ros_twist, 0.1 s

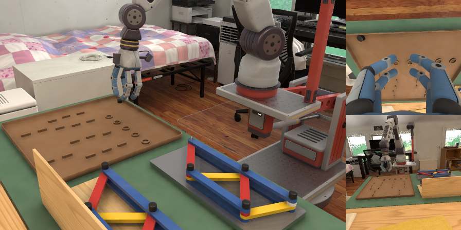R 830 -141 88, 16 1 -99, 1 100 1, 28, tips 18 -21 147, 18 22 147, -18 21 146, -18 -22 147. Base. Camera 1381 802 508, -57 -71 -42, -78 62 1

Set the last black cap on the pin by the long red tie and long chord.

twist: {linear: {x: -0.051, y: -0.218, z: -0.023}, angular: {x: 0.01, y: -0.16, z: 0.01}}
gripper: {position: 0.027}
thumb: {thumb_x: 0.000, thumb_y: 0.000, thumb_z: 0.000}
index: {index_x: 0.000, index_y: 0.000, index_z: 0.000}
middle: {middle_x: 0.000, middle_y: 0.000, middle_z: 0.000}
ring: {ring_x: 0.000, ring_y: 0.000, ring_z: 0.000}
cmd_vel: {linear: {x: 0.000, y: 0.000}, angular: {z: 0.00}}
